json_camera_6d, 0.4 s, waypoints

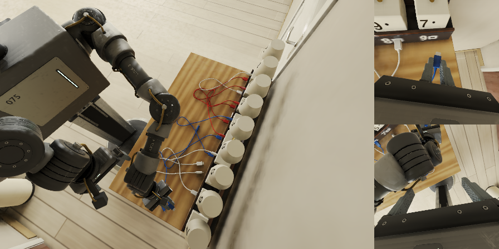R -229 146 510, 4 34 94, -67 71 -23, 110. L -77 351 729, 46 68 57, -72 66 -21, 16. Camera 1728, -4 -34 -94
{"right": {"position": [-0.229, 0.146, 0.510], "rotation": [0.741, 0.618, -0.261, -0.670, 0.707, -0.226], "gripper": 0.110}, "left": {"position": [-0.077, 0.351, 0.729], "rotation": [0.518, 0.314, -0.796, -0.721, 0.661, -0.209], "gripper": 0.016}}

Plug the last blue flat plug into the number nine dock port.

{"right": {"position": [-0.229, 0.146, 0.510], "rotation": [0.741, 0.619, -0.261, -0.670, 0.707, -0.226], "gripper": 0.110}, "left": {"position": [-0.045, 0.388, 0.752], "rotation": [0.673, 0.113, -0.731, -0.452, 0.845, -0.286], "gripper": 0.000}}
